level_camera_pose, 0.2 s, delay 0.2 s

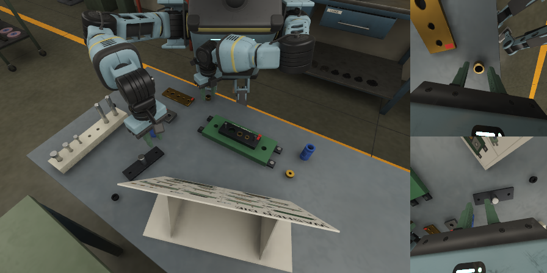R -170 518 390, 0 100 0, -66 0 -75, 27. L 3 626 719, 0 100 0, 84 0 54, 42. Base. Camera 650, -1 79 61, 100 2 0
R457630348500600500434500425027 L501656430500600500584500554042 B500500500

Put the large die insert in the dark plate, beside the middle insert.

L501657430
